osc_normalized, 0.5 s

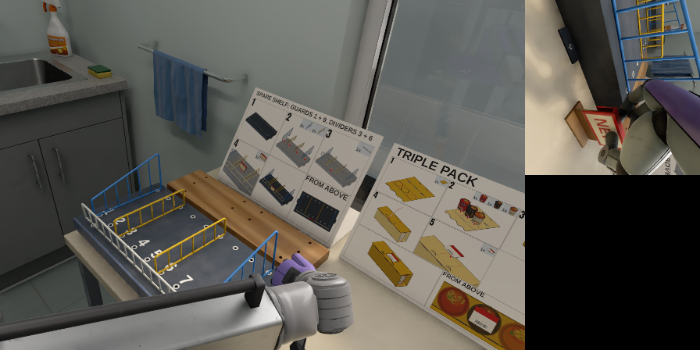R 865 17 883, 63 14 -77, -23 97 -1, 0, tips 18 37 104, 19 58 104, 7 33 77, -8 29 70, -17 31 62. Base. Camera 470 -341 1474, 51 68 -53, 82 -56 8

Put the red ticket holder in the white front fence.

[-0.014, 0.005, 0.372, -0.002, 0.001, -0.043, 1.00, 0.000, 0.000, 0.000, 0.000, 0.000, 0.000, 0.000, 0.000, 0.000, 0.000, 0.000, 0.000, 0.000, 0.000, 0.000, 0.000, 0.000, 0.000]
